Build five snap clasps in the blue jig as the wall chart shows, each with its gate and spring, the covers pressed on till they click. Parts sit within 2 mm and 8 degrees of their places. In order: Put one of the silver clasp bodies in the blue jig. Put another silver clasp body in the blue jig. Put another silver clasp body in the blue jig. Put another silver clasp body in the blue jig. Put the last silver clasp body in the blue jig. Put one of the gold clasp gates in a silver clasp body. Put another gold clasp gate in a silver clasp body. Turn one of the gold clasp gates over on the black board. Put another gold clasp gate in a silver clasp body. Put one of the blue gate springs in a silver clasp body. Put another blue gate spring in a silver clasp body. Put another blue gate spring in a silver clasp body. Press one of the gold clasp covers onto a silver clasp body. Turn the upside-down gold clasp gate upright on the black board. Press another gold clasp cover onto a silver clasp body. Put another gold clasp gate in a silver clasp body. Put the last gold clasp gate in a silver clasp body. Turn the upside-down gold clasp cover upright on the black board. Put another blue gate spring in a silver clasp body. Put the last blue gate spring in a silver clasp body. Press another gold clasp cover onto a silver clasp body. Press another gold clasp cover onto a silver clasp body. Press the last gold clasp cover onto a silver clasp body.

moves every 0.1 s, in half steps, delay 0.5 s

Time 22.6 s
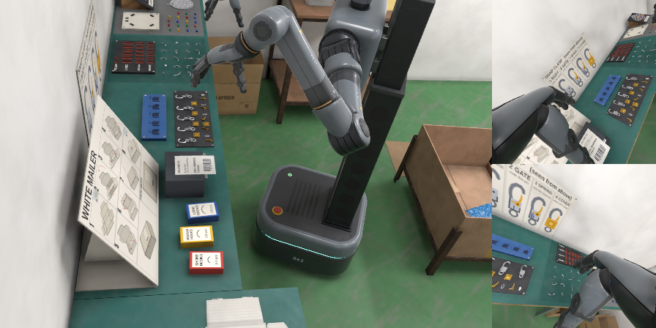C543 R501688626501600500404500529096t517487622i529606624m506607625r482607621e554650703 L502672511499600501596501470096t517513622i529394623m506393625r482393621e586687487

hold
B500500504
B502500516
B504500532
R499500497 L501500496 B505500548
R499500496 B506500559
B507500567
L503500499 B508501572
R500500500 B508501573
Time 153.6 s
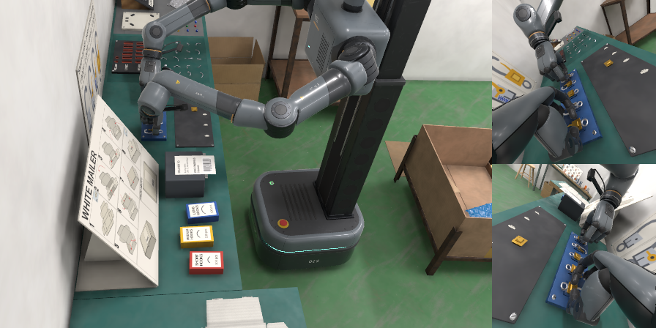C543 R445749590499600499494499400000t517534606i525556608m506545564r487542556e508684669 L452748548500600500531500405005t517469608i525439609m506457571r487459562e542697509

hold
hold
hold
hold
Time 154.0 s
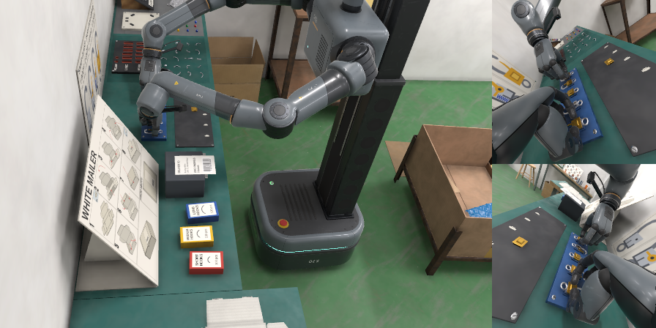C543 R445748590500600500494500400000t517535607i525556609m506545564r487542556e508683670 L451749548500600500531500405005t518469608i525439609m506457575r487460566e542697509

L501500498t500499500i500502500
Lt500496500i500505500
L501500496i500501500
L501502496t500496500
Lt500501499i500503498
L501504498t500499498i500506497m500500499
L501510498t500497497i499508496m500500497r500500497
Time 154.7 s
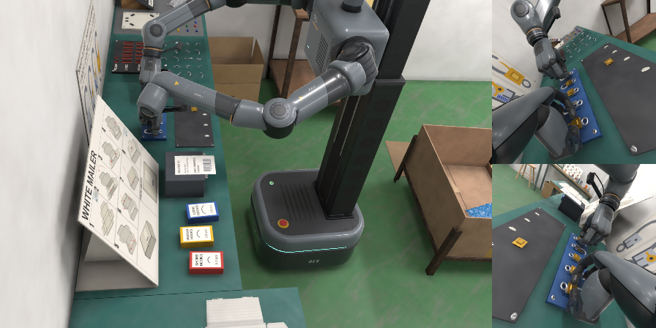C543 R445747590500600500494500400000t517535607i525556609m506545564r487542556e508683670 L451749548500600501531500405004t518468608i525439610m506456575r487460566e542697509

L501516498t500495497i499509496
L501520496m500500497r500500497
L501524496t501494498i499508497m500500497r500500497
L501526496m500500497r500500497
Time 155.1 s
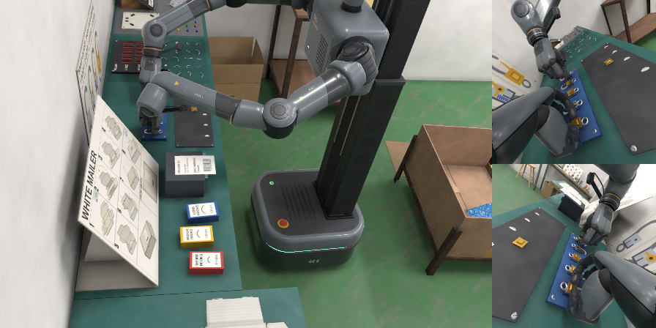C543 R445747590500600500494500400000t517535607i525556609m506545564r487542556e508683670 L451749548500600501531501405001t518465608i525439610m506456575r487460566e542697509

L502526494t501495499m500500497r500500497
hold
L502524494m500500497r500499497
L502514494
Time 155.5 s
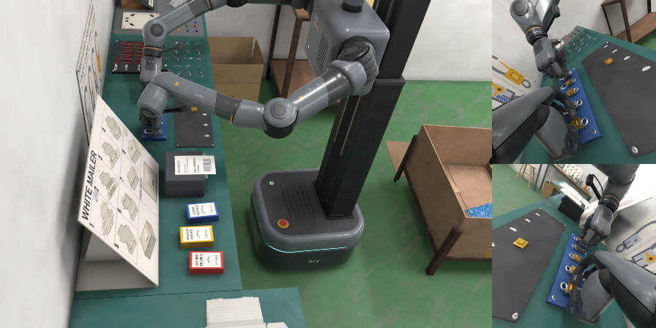C543 R446747590499600500494500400000t517535607i525556609m506545564r487542556e508683670 L451749548499600501531501405002t517466606i525440609m506456571r487460563e542697510

L502504494
L502498494m500500497r500499499
L501492496
L503492497m500499498r500499499
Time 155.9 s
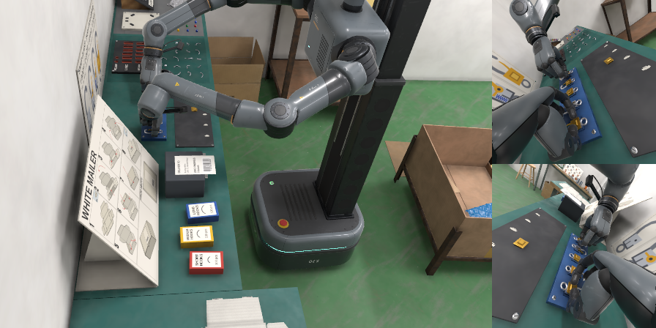C543 R446747590499600500494500400000t517535607i525556609m506545564r487542556e508683670 L451750548499600501532501405002t517466605i525440609m506456568r487460560e542698510

Lt501495498r500499499
hold
hold
hold
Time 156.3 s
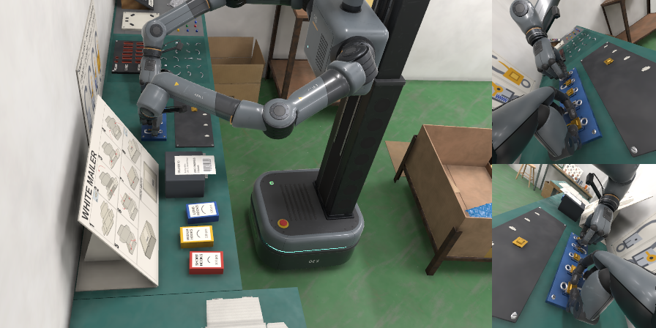C543 R445748590500600500494500400000t517535607i525556609m506545564r487542556e508683670 L451749548500600501531501405001t517466607i525440610m506456565r487459557e542697509

hold
hold
hold
R503504499t501505498m500500499r500501500 L501502498t501495498i500506497
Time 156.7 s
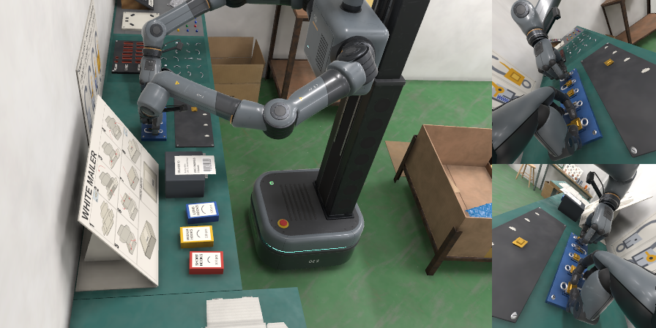C543 R445747590500600500494500400000t517535607i525556609m506545564r487542556e508683670 L451748548500600501531501405002t517466607i525440610m506455563r486457556e543697509

R503506499t500502499i500498499 L501504498t500498499i500502499
Rt500499500i500501500m500500501r500499500 Lt500501500i500499500
Ri500502500m500500501r500499500 Lt500502500
R500494500t500498500i500503500 L501494496t500503500i500498500
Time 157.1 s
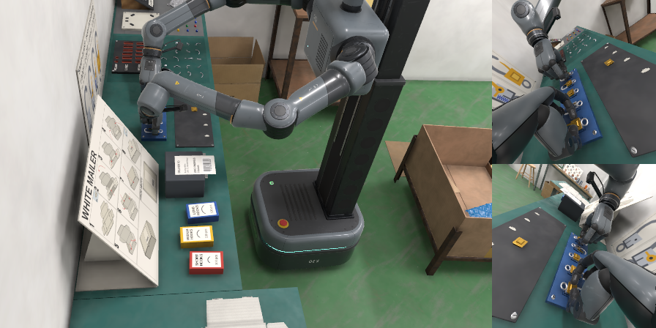C543 R445748590500600500494500400000t517535607i525556609m506545564r487542556e508683670 L451748548500600501531501405002t517466607i525440610m506455563r486457556e543697509

R502484501t500497500i500503500 L504484501
R508472509t500498500i500503500m500499503r500499503 L513476517
R514464520m500500506r500499505 L528476537m500501503r500501502
R526458536m500499507r500498506 L546480558500502500500i500500499m500500506r500501505
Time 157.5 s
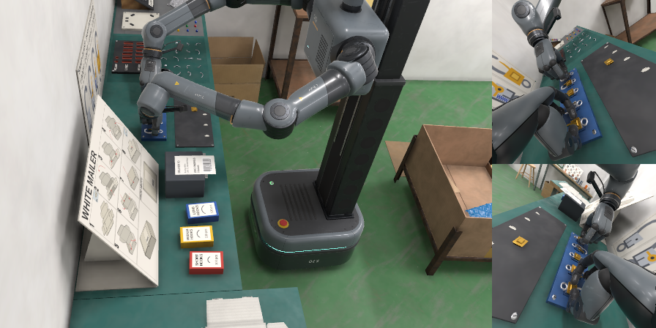C543 R445748590500600500494500400000t517534607i525556609m506544564r487542556e508683670 L451749548500600501531500405002t517466607i525439610m506455563r486457556e543697509

R539454547i500501500m500500506r500499506 L561488576m500500506r500501505e526506473
R547456556m500500504r500500505 L569498584500502500500m500500506r500501505
R548458558m500500503 L568504586m500500505r500501505
R541466552501502498500r500500502 L563510581500502500500m500500505r500501505
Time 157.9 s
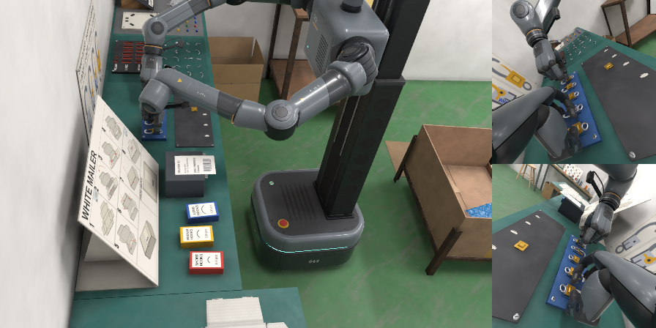C543 R447744591500600500494500400003t517532607i525560609m506544566r487541558e508681672 L453745550500600500531500405006t517469607i525437610m506455564r486457556e544697508

R536472544m500500501 L558514572m500500503
R530478536r500500501 L548518558502502501500
R524482529 L536522544
R514488520 L523520527501502498500
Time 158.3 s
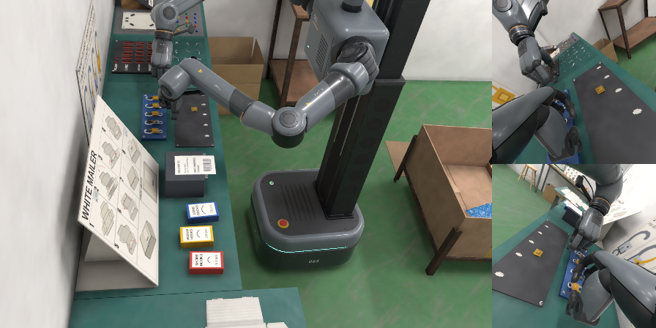C543 R455735602499600500494500400004t517532607i525561609m506544573r487540565e512674686 L466743566500600500530500405006t517469607i525438609m506456571r487459562e549698502

R509494511 L512518515
hold
R502500501
hold
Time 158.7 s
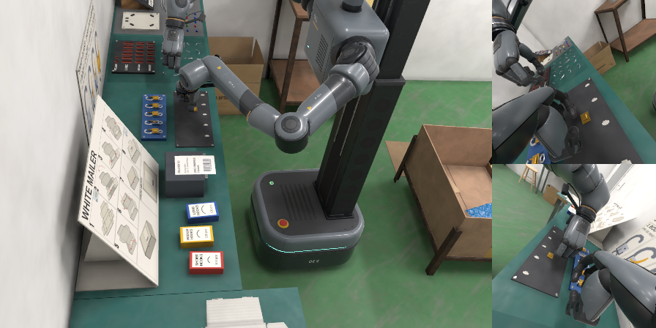C543 R463729611499600500493500400004t517532607i525561609m506544575r487540566e519668698 L478747581499600500529500404006t517469607i525438609m506456575r487460567e552702502

hold
hold
hold
hold
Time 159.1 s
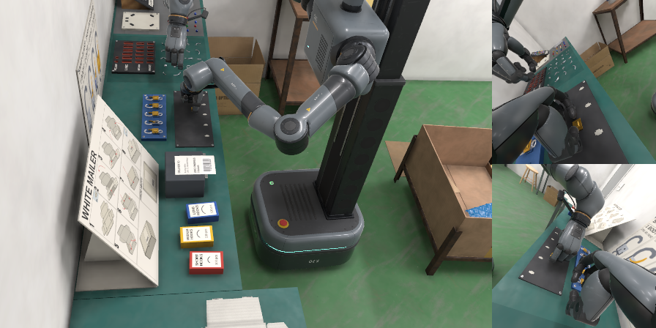C543 R464728613500600500493500400004t517532607i525561609m506544575r487540567e521667701 L480749583500600500528500404006t517469607i525438609m506456575r487460567e552704502

L500504500i500501500
L500506500t501498500i500503499m500500499r500500499
L500510500i500502500m500500501r500500501
L500510500t501499500i500501500m500500501r500499500
L500506500t500497499i500503499m500500499r500500499
L500504500t500501500i500501500m500500499r500500499
Lt500499499i500502499
Lt500500501i500499501m500500501r500500501
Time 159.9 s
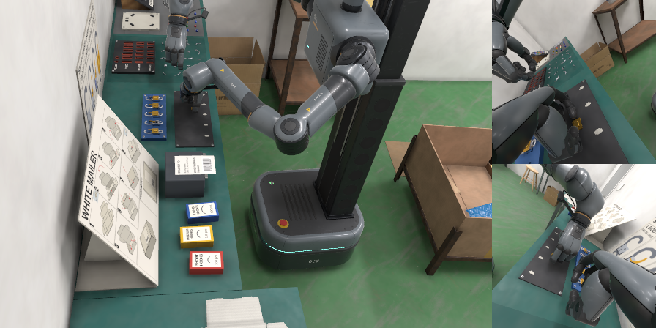C543 R464728613500600500493500400004t517532607i525561609m506544575r487540567e521667701 L480750583500600500528500404005t517469607i525439609m506456575r487460566e552705502

L500500500t500499500i500501500m500500501
Lt500500501i500499501
Lt500498501i500501501
L500502500t500496501i500504501
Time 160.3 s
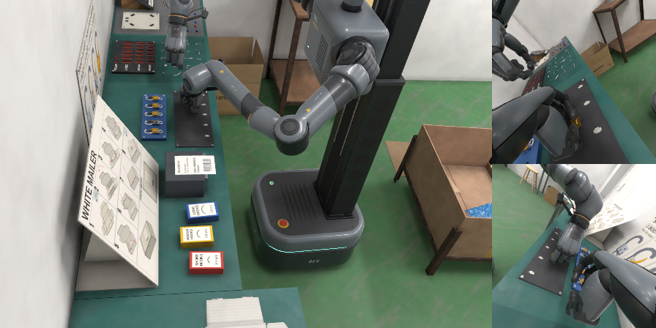C543 R464728613500600500493500400004t517532607i525561609m506544575r487540567e521667701 L480752583500600500528500404001t518466607i525441608m506456574r487460566e552705503

hold
Lt500496500i500505500
Lt500499499i500501499
L501506498t500497497i500503497m500500498r500500498
Lt501494496i500505496m500500497r500500497
hold
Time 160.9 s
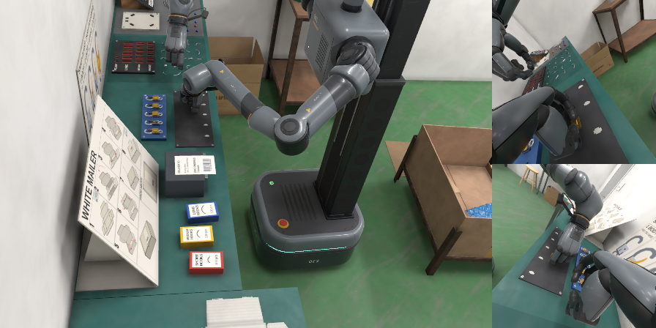C543 R464728613500600500493500400004t517532607i525561609m506544575r487540567e521667701 L480751584500600500528500404000t518464608i525443609m506456575r487460567e552705503

L501502498m500500497r500500497
L501494498t501494498m500500497r500500497
L499484497m500500497
L488472492m500500497r500500497
L475466481
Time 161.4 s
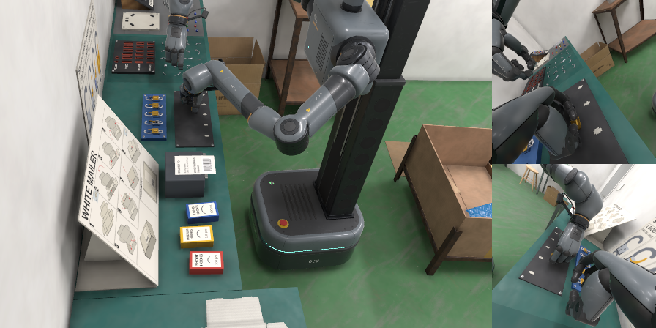C543 R464728613500600500493500400004t517532607i525561609m506544575r487540567e521667701 L480752584500600500528500404000t517465607i525443609m506456573r487460565e552705503

L455470464m500500497r500500497
L438478447
L428486440m500500497r500499498
L426494439
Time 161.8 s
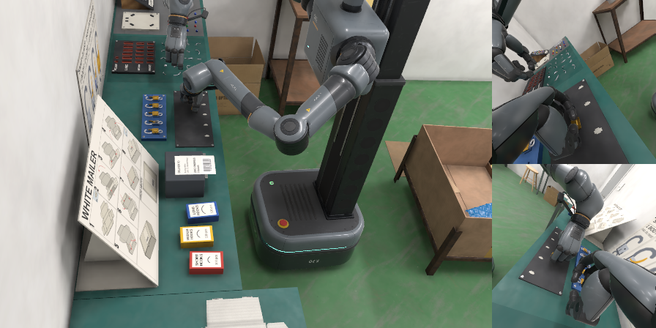C543 R464728613500600500493500400004t517532607i525561609m506544575r487540567e521667701 L480750583500600500528500404000t517464607i525443609m506456570r487460562e552705503

L431502443
L439506450m500499498r500499499
L453510459
L464512469
